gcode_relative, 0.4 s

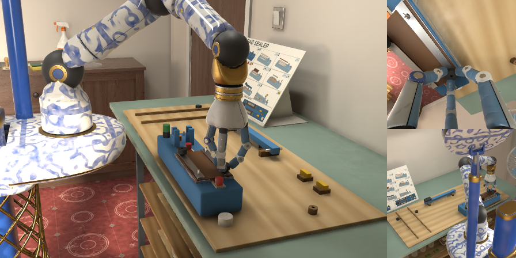R 369 -415 101, 0 1 -100, 43 -90 -1, 18, tips 0 -17 146, 15 8 146, -15 7 145. Base. Camera 12 -1195 470, 32 89 -32, 94 -33 2

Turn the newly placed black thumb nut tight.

G91 G1 X-0.8 Y0.0 Z0.0 A-0.2 B0.2 C-49.0 S3.3
